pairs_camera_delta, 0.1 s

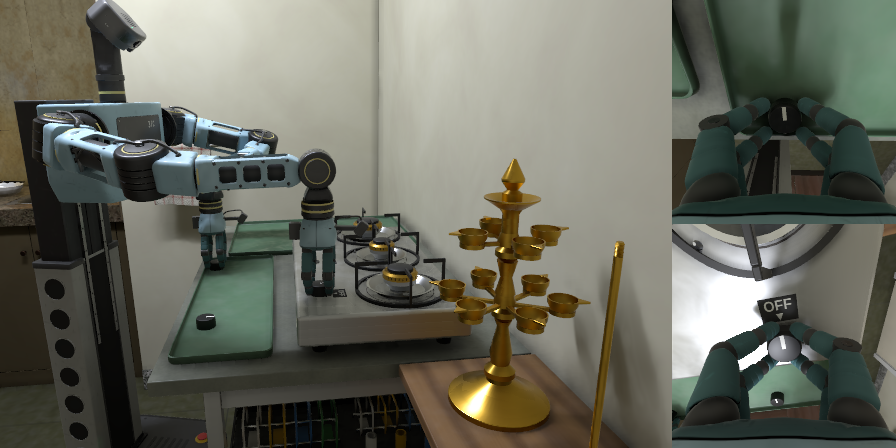R -30 116 926, 2 97 25, -6 25 -97, 9, tips 20 -12 129, 19 14 129, -19 14 129, -19 -13 129. L -320 97 1313, 2 97 25, 12 25 -96, 28, tips 19 22 131, 19 -22 131, -19 -21 131, -19 22 131. Base. Camera 1302, -2 -97 -25

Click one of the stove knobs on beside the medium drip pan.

R: position x=+0 y=+4 z=+1 rotation rx=+0.3 ry=-0.2 rz=+0.3 grip=-9 thumb thumb_x=-1 thumb_y=+18 thumb_z=-9 index index_x=+0 index_y=-31 index_z=-20 middle middle_x=+0 middle_y=-31 middle_z=-19 ring ring_x=+0 ring_y=+32 ring_z=-20 | L: position x=+1 y=+0 z=-1 rotation rx=+0.1 ry=+0.0 rz=+0.1 grip=+1 thumb thumb_x=+0 thumb_y=+0 thumb_z=+0 index index_x=+0 index_y=-1 index_z=+0 middle middle_x=+0 middle_y=+0 middle_z=+0 ring ring_x=+0 ring_y=+0 ring_z=+1 | base forward=+0 left=+0 turn_left=+0.0
